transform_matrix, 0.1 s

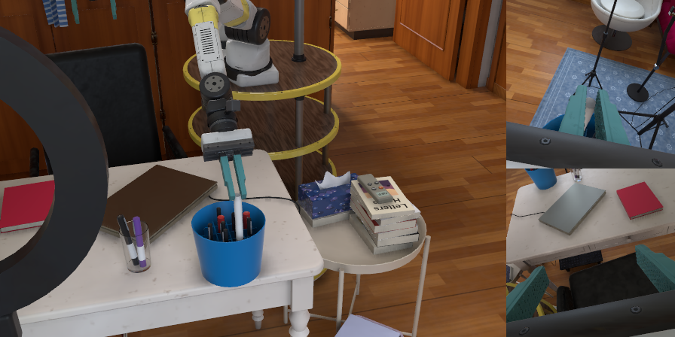R 566 10 1121, -3 79 -62, 100 1 -3, 110. L 285 980 972, 0 83 -55, 100 1 0, 13. Camera 471 2060 1651, -18 -85 -49, -98 22 -3
right matrix: 0.021 0.999 -0.029 0.566 0.617 0.010 0.787 0.010 0.787 -0.034 -0.616 1.121; gripper: 0.110
left matrix: -0.003 1.000 -0.004 0.285 0.553 0.005 0.833 0.980 0.833 0.000 -0.553 0.972; gripper: 0.013

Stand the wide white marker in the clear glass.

right matrix: 0.020 0.999 -0.027 0.566 0.616 0.009 0.787 0.010 0.787 -0.033 -0.616 1.121
left matrix: -0.004 1.000 0.000 0.289 0.559 0.002 0.830 0.977 0.829 0.003 -0.559 1.017; gripper: 0.000
